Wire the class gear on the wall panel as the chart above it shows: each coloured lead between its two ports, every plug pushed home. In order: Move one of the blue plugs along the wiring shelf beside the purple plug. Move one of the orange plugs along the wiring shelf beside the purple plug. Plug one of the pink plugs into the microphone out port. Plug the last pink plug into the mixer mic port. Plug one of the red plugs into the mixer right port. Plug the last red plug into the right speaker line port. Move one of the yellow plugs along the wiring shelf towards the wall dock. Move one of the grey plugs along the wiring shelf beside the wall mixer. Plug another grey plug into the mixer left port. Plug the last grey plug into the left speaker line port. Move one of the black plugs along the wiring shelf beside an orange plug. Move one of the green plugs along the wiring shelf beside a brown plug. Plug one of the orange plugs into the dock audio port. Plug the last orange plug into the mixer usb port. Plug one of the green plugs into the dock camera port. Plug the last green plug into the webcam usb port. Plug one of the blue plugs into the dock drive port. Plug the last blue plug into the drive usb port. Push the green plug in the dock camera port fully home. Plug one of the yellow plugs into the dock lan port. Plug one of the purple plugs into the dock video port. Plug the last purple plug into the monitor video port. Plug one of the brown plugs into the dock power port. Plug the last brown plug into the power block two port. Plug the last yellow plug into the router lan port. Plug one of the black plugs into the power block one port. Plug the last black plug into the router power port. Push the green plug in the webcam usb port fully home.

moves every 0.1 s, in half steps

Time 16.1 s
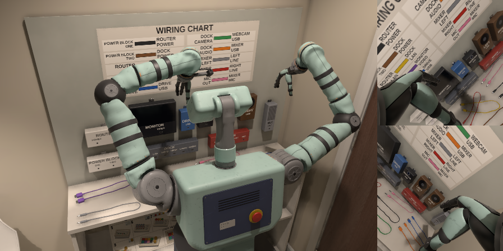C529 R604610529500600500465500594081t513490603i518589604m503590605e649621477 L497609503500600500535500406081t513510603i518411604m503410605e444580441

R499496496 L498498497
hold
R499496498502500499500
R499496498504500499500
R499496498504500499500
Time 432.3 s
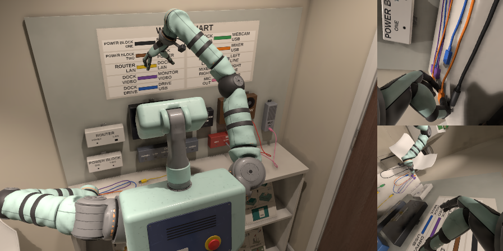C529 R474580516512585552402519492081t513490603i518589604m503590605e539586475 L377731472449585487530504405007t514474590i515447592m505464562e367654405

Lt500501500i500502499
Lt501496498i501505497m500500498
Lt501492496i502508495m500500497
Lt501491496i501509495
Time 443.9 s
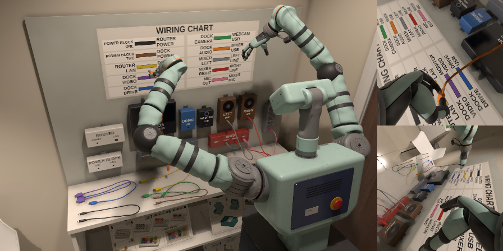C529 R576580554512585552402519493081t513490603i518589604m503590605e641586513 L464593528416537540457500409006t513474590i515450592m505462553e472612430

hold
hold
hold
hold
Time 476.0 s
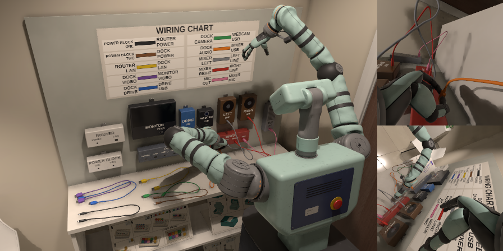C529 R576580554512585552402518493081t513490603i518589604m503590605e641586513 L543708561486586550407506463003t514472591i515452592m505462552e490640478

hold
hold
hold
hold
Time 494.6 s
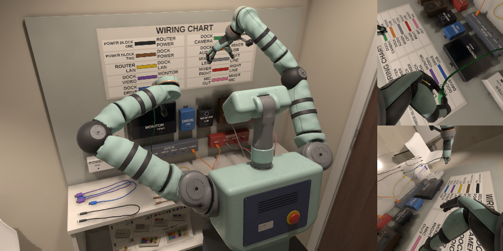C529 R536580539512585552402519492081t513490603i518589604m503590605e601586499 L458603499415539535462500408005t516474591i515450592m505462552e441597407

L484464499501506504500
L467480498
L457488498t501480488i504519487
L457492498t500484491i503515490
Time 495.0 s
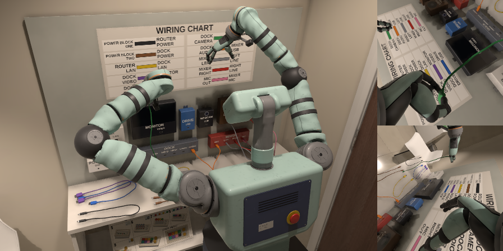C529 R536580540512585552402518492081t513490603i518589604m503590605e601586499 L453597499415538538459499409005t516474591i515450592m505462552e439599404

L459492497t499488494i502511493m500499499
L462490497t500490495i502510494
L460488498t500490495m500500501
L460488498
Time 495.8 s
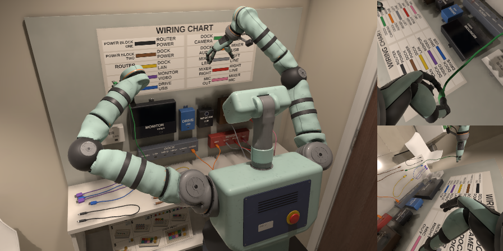C529 R535580539512585552402519492081t513490603i518589604m503590605e601586499 L433595499415538538459499409005t515474591i517450592m505462553e436605400

L472492498
L481492496
L492494498
hold
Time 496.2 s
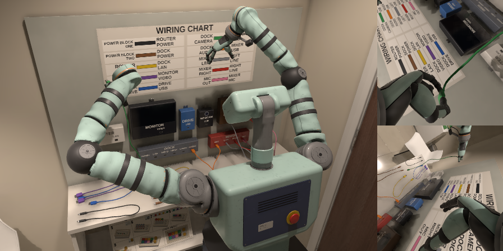C529 R535580539512585552402519492081t513490603i518589604m503590605e601586499 L427594499415537538459500409005t514474591i517450592m505462553e435607399

hold
hold
L503496498
hold
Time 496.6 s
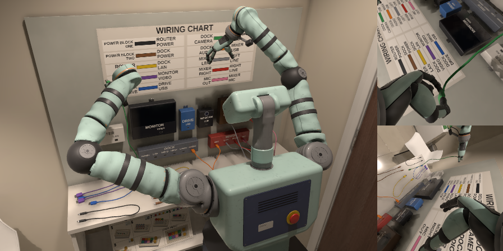C529 R535580539512585552402519492081t513490603i518589604m503590605e601586499 L427594499415537538459500409005t514474591i517450592m505462553e435607399

L505496497
hold
hold
Lt502490496
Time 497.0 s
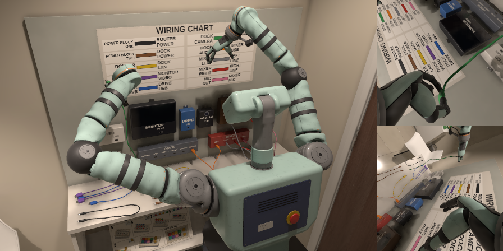C529 R535580539512585552402519492081t513490603i518589604m503590605e601586499 L427594499415537538459500409005t514474591i517450592m505462553e435607399

hold
hold
hold
hold
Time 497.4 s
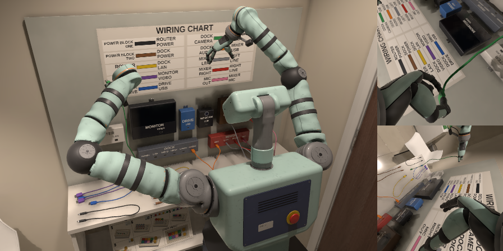C529 R535580539512585552402519492081t513490603i518589604m503590605e601586499 L427594499415537538459500409005t515474591i517450592m505462553e435607399

hold
hold
hold
hold
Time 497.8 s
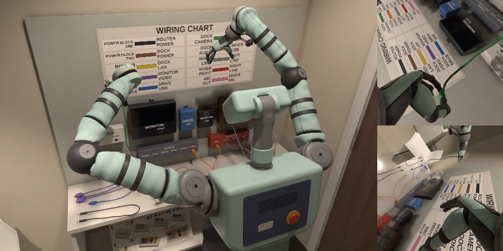C529 R535580539512585552402519492081t513490603i518589604m503590605e601586499 L427594499415537538459500409005t515474591i517450592m505462553e435607399

hold
hold
hold
hold
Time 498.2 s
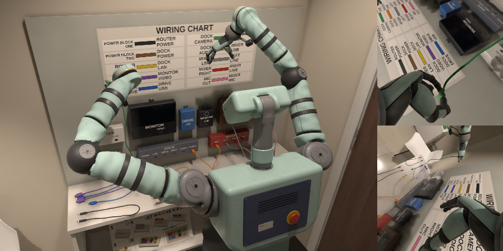C529 R535580539512585552402519492081t513490603i518589604m503590605e601586499 L427594499415537538459500409005t515474591i517450592m505462553e435607399

hold
hold
hold
Lt503490495i500511493
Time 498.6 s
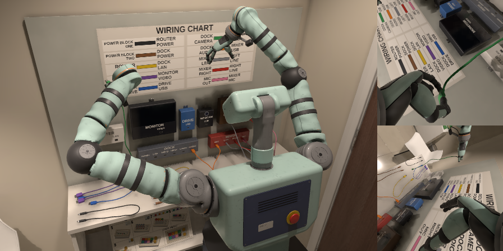C529 R535580539512585552402519492081t513490603i518589604m503590605e601586499 L427594499415537538459500409005t515474591i517450592m505462553e435607399

hold
hold
hold
hold
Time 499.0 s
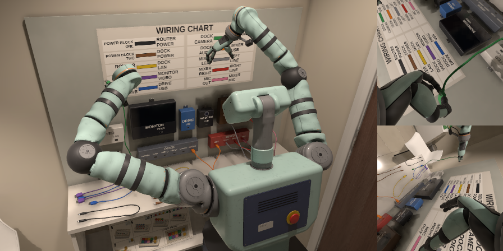C529 R535580539512585552402519492081t513490603i518589604m503590605e601586499 L427594499415537538459500409006t517474591i516450592m505462553e435607399

hold
hold
hold
hold
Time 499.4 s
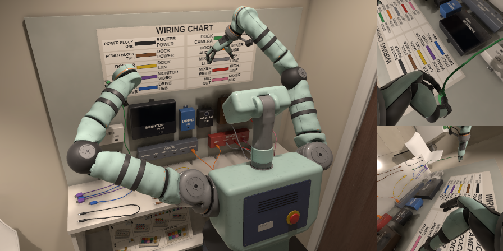C529 R535580539512585552402519492081t513490603i518589604m503590605e601586499 L427594499415537538459500409006t517474591i516450592m505462553e435607399

hold
hold
hold
hold
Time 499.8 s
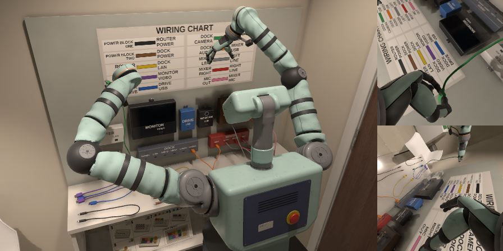C529 R535580539512585552402519492081t513490603i518589604m503590605e601586499 L427594499415537538459500409006t517474591i516450592m505462553e435607399

hold
hold
hold
hold
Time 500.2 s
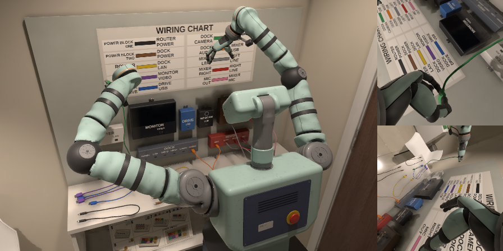C529 R535580539512585552402519492081t513490603i518589604m503590605e601586499 L427594499415537538459500409006t517474591i516450592m505462553e435607399

L501506502
L498516504t500490496i501510494
L493522505501502497500
L492524506
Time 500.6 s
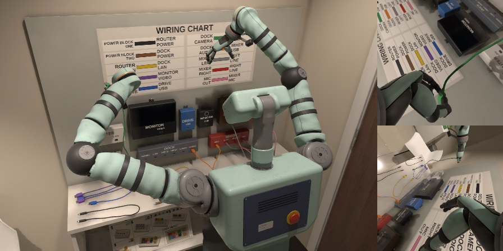C529 R536580539512585552402519492081t513490603i518589604m503590605e601586499 L426597500416537538459500409006t517474591i515450591m505462553e435608398

L492524506
L493522505
L495518503
L498514501
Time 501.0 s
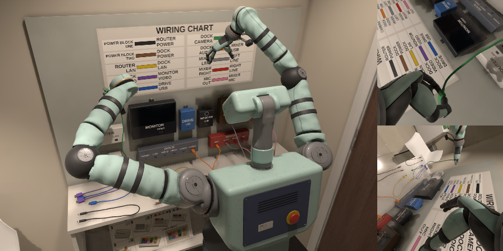C529 R535580539512585552402519492081t513490603i518589604m503590605e601586499 L423603501416538539458500409006t516474591i515450591m505462553e434610397

L501512502
L503508501
L503506498
L503508498
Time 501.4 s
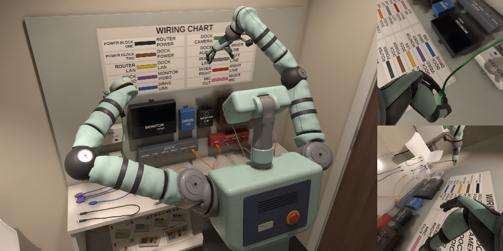C529 R535580539512585552402519492081t513490603i518589604m503590605e601586499 L423606502416538539458500409006t516474591i515450591m505462553e434611397

L503508498
L503508498
L503508498
L503508498
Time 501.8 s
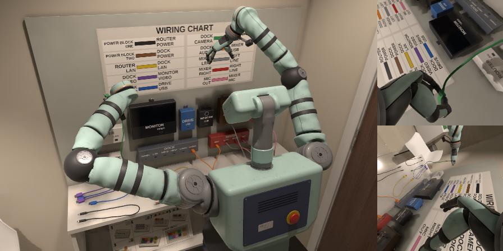C529 R535580539512585552402519492081t513490603i518589604m503590605e601586499 L423609502416538539458500409006t516474591i515450591m505462553e433612396

L504506499
L506506501
L517508503t499489495
L529510507499502498500
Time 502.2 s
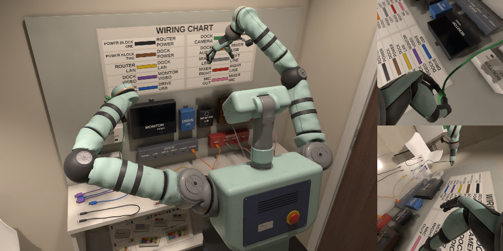C529 R535580539512585552402519492081t513490603i518589604m503590605e601586499 L424611502416538539458500409006t516474591i515450591m505462553e433612396

L543512514497502495500
L557518519497502492500
L570526525497502492500
L580534528497504492500i502511493e508476543
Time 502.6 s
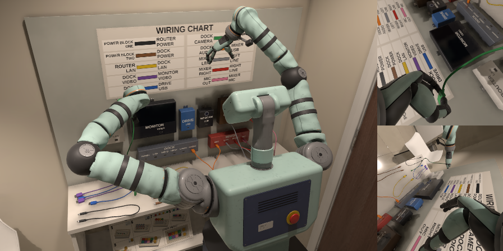C529 R535580539512585552402519492081t513490603i518589604m503590605e601586499 L434615506418542539457500410006t515474591i515450592m505462553e434609402

L580544528496508491500t501486493i503513492e509478545
L576552526493510490500t501484492i503515491e508486548
L573556525493510490500t501482490i504517489e510488549
L574556527495510489500t501480489i504518487
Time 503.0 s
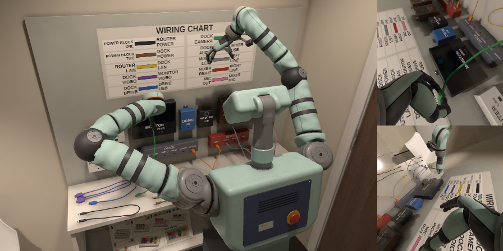C529 R536580539512585552402519492081t513490603i518589604m503590605e601586499 L451626512423549541452500412006t515474591i515450592m505462553e436605412

L571556526495512489500t502478487i505520485
L570560525493514490500
L569560523493518490500
L568560521493520490500i505520485
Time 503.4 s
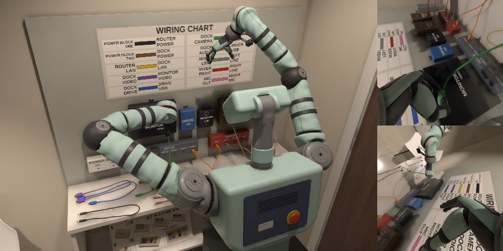C529 R536580540512585552402519492081t513490603i518589604m503590605e601586499 L468642519433557547443500418006t515474591i515450592m505462553e438605423

L568562521492520488500
L566564522492520488500
L564566522492522488500e513520554
L561566521490524490500
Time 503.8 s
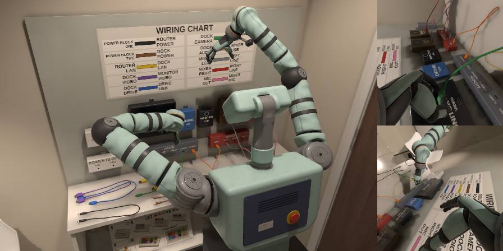C529 R536580540512585552402519492081t513490603i518589604m503590605e601586498 L483657524445565552431500427006t515474591i515450592m505462553e440609435

L560568520490528490500
L557570519490530490500
L552572520489530491500
L546574522489530491500
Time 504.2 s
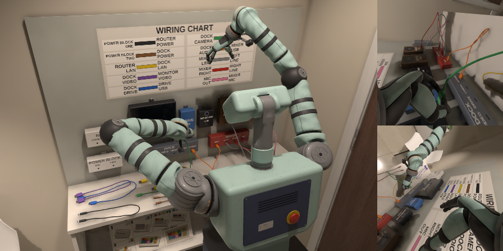C529 R536580540512585552402519492081t513490603i518589604m503590605e601586498 L496674529462573556417500444006t515474591i515450592m505462553e442616446

L533574531493526486500
L518574536496520483500
L505562535497514485500
L499548530500510486500
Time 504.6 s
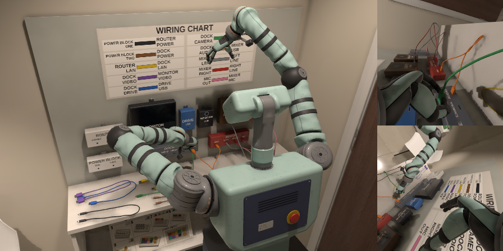C529 R536580540512585552402519492081t513490603i518589604m503590605e601586498 L502691537479580556410506457006t515474591i515451592m505462553e444627453

L498534521500508490500
L497522514500506493500
L498510508t501482489i504517488m500500499
Lt500486493i503513492
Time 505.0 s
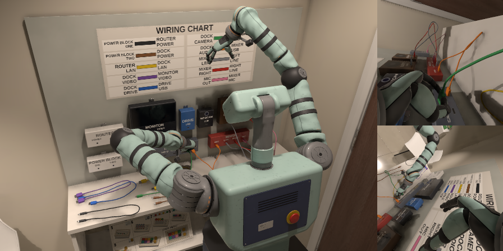C529 R536580539512585552402519492081t513490603i518589604m503590605e601586498 L501697541486581557409512461006t515474591i515451592m505462553e446630456

Lt499489495i502510494
hold
hold
hold
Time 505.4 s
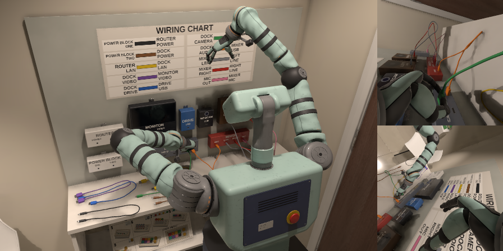C529 R536580540512585552402518492081t513490603i518589604m503590605e601586498 L501697541486581557409512461006t514474591i515450592m505462552e445630456

hold
L501498497
hold
hold
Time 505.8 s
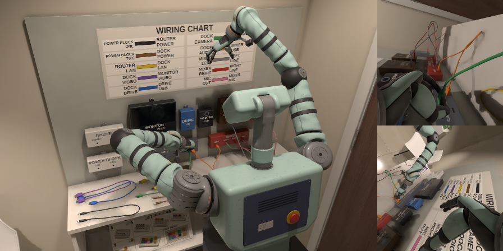C529 R536580540512585552402518492081t513490603i518589604m503590605e601586498 L501697541486581557409512461006t514474591i515450592m505462552e445630456

L499516506497502502500
L495536513494502502500
L495538513492502503500t502488494i503511493m500500501
L495532511493502505500t502490495i502510494
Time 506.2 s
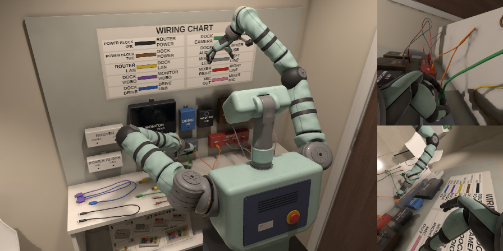C529 R536580540512585552402519492081t513490603i518589604m503590605e601586498 L500704544485583554408508462005t514474591i519451592m505462552e450629460

L497522509495504503500t502488494i501512492
L495512511495504503500t502490495i497510494
L495504511495504503500
L496500508498504504500
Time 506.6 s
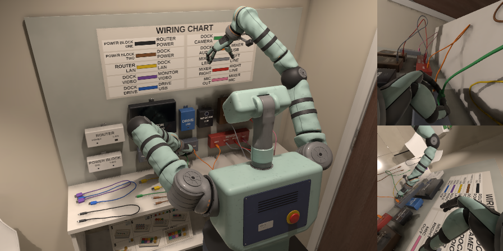C529 R536580539512585552402519492081t513490603i518589604m503590605e601586498 L498707546485585551406505465006t514475591i515450592m505462553e459623466

L498498504
hold
hold
hold
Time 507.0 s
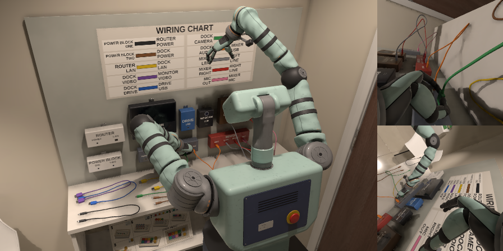C529 R536580540512585552402518492081t513490603i518589604m503590605e601586498 L498708547485585551406504465006t514475591i515450592m505462553e461622467

hold
L504498499495506503500
L499496503493510507500
L496494505495506506500t502488495e545484520
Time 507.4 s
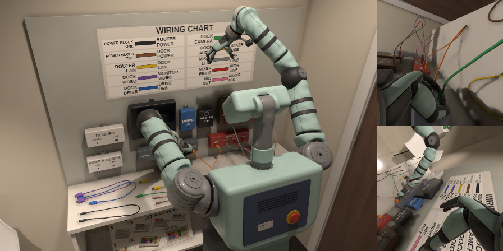C529 R536580540512585552402518492081t513490603i518589604m503590605e601586498 L498708548485586549405500470006t514475591i515450592m505462553e468618470

L497496507498502504500t502489495
L496496508499502503500e514506510
L496498508498502501500t501487494i503512493e514508510
L495498511t501485493i503514492e510508508
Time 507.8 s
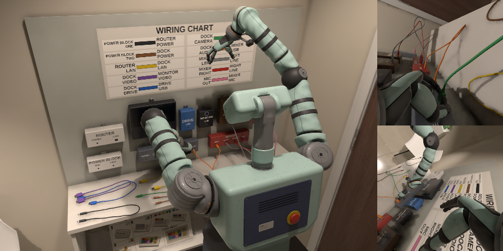C529 R536580539512585552402518492081t513490603i518589604m503590605e601586499 L498707549485586548404499471006t516475591i515450591m505462553e471618471

L494496512499500503500t500483491i503515490e508510509
Lt500481490i504517488e507508507
L495496506500500500500t500479488i504519486
Lt500478488i504520486
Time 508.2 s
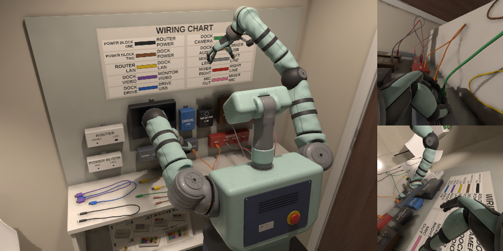C529 R536580539512585552402518492081t513490603i518589604m503590605e601586498 L497707550484586548404498472006t517474591i516450591m505462553e472618472

hold
Lt500478487
L498500504503498501500
L499500503509496503500
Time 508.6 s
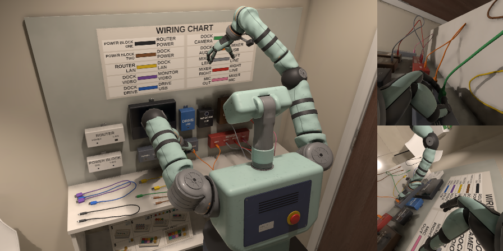C529 R536580539512585552402518492081t513490603i518589604m503590605e601586498 L497707550483586549404498471006t517474591i515450592m505462553e471618472

L499498503511496505500
L496496505
L496496508501500502500
L495496511499502503500
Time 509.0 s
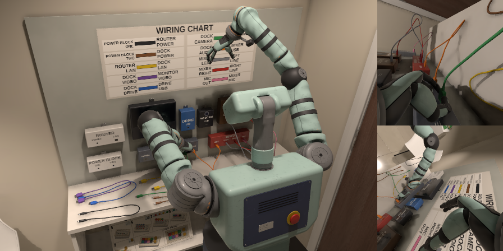C529 R536580539512585552402518492081t513490603i518589604m503590605e601586498 L497707550481584551405497470005t518474591i515450592m505462553e468620471

L495496513
L493498515
L494498512500502500500
L494498509
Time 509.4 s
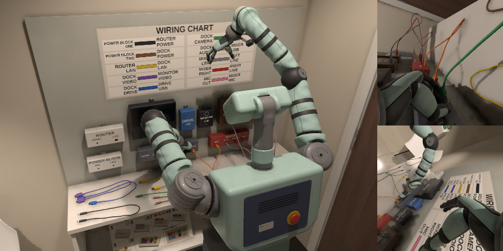C529 R536580539512585552402518492081t513490603i518589604m503590605e601586498 L497707552482584551404496472005t518474591i515450591m505462553e471619472

hold
hold
L501498497t498481489i504518488
L503496493t499492496i502508496
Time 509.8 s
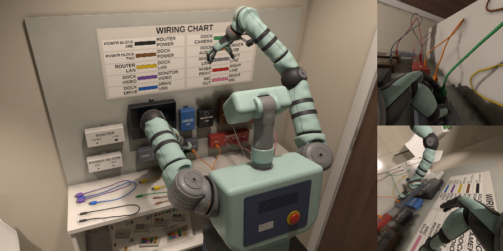C529 R536580539512585552402518492081t513490603i518589604m503590605e601586498 L497707552481584552404496472005t518474591i515450592m505462553e470619472

L504496492t501500500i501500500
Lt501501500i500499500
L505486487t500502500i499498500
L506474481t500502499i499497499
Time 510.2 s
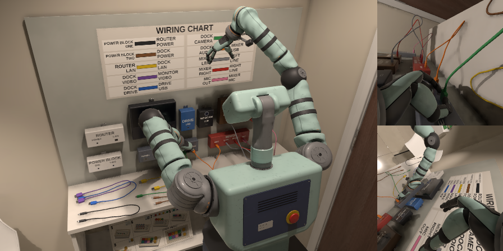C529 R536580540512585552402518492081t513490603i518589604m503590605e601586498 L497705550481584552404496472008t518476591i515449592m505462553e469618471

L509460474t500504499i499495499
L513450467t498502500i499495500m500501504
L517436457t497501500m500502506
L521422449499496498500t497499500m500502506
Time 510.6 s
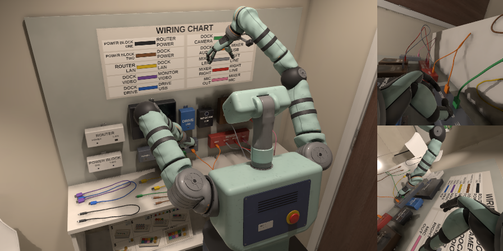C529 R536580540512585552402518492081t513490603i518589604m503590605e601586498 L500693542481583552404496471012t516478591i514444592m505464557e467608464

L519412450498486497500m500500505
L517404454498478497500m500499504
L518402459497474495500
L518408463495474496500
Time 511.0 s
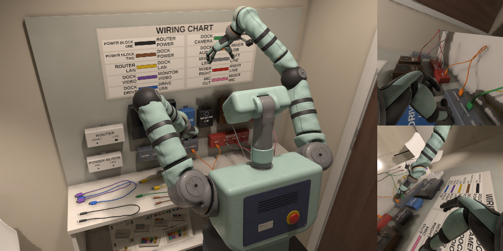C529 R536580539512585552402519492081t513490603i518589604m503590605e601586498 L504673533476585547410499456012t515478591i514444592m505463562e470590452

L512430472496480498500
L508454483498486497500
L505468487499490498500
L505472487499490498500e523478484
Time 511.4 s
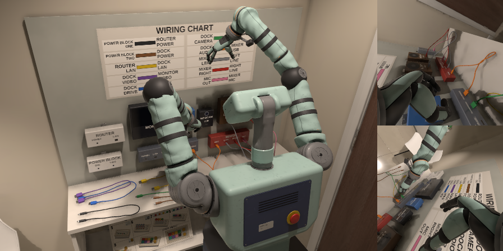C529 R536580540512585552402518492081t513490603i518589604m503590605e601586498 L505664529473586543415500448012t515478591i514444592m505463562e479579445

L505470487499492498500e514482485
L505468487499492498500e511484485
L505474489500492500500e508490487
L503486493e504498495
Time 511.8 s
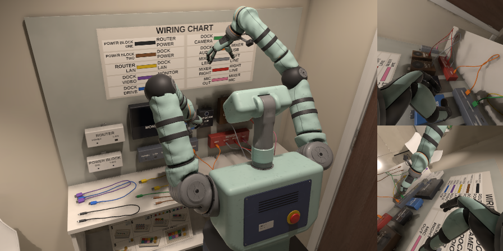C529 R536580539512585552402518492081t513490603i518589604m503590605e601586499 L506658527471586541418500442012t515478591i514444592m505463562e482576441

hold
L500496500
hold
L503498498499500498500
